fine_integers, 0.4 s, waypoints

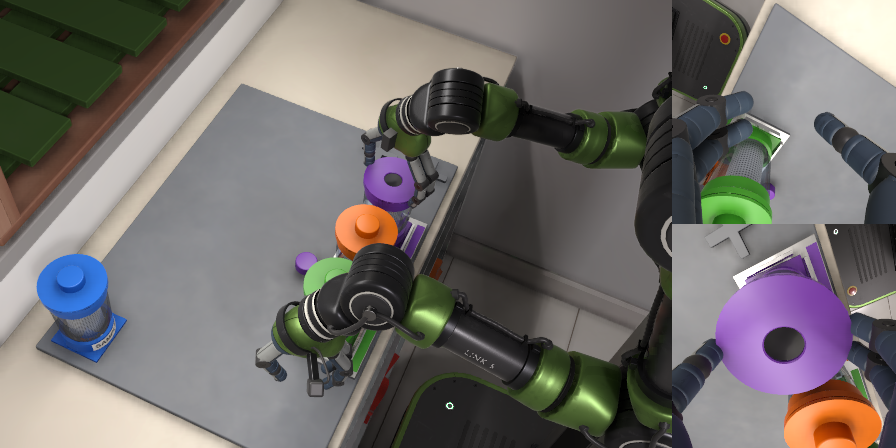R 400 -116 970, 0 1 -100, -94 34 0, 89, tips 0 -53 145, 12 52 146, -12 53 146. L 380 268 979, 0 0 -100, 90 44 0, 45, tips 0 32 145, 12 -31 147, -12 -31 147. Base. Camera 233 692 1918, 18 -57 -80, -91 -41 9
40002,-11605,97036,-18051,25701,92,8864,0,-5317,14477,1152,5246,14620,-1152,5267,14625,38043,26791,97861,16677,26606,-2,4540,0,3157,14497,1152,-3068,14680,-1151,-3116,14698,0,0,0

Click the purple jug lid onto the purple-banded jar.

39976,-11588,97251,-17859,25854,10,9633,0,-5795,14452,1151,5731,14654,-1152,5750,14651,37989,26808,97861,16680,26609,-13,4532,0,3183,14501,1152,-3103,14686,-1151,-3107,14704,-1,-5,-2
